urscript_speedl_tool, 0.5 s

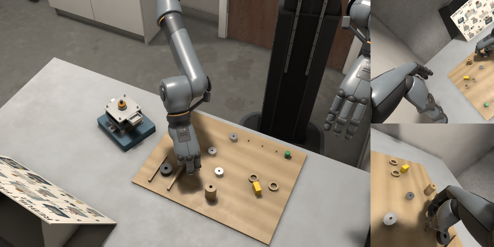R -16 987 672, 0 100 0, 22 0 -98, 16, tips 16 31 123, 25 63 125, 6 64 125, -13 42 57. L 333 722 625, 0 100 0, 56 0 83, 96, tips 17 13 122, 29 -106 123, 6 -107 125, -18 -107 121. Base. Camera 1038, -3 77 64, 100 3 0

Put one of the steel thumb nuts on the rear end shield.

speedl(in_tool([-0.037, -0.065, -0.058, 0.01, 0.00, -0.70]), a=5) # right
rq_move(251) # right
set_thumb([0.000, 0.000, 0.000]) # right
set_index([0.000, 0.000, 0.000]) # right
set_middle([0.000, 0.000, 0.000]) # right
set_ring([0.000, 0.000, 0.000]) # right
speedl(in_tool([0.000, 0.000, 0.000, 0.00, 0.00, 0.00]), a=5) # left
rq_move(0) # left
set_thumb([0.000, 0.000, 0.000]) # left
set_index([0.000, 0.000, 0.000]) # left
set_middle([0.000, 0.000, 0.000]) # left
set_ring([0.000, 0.000, 0.000]) # left
set_base([0.000, 0.000, 0.000])
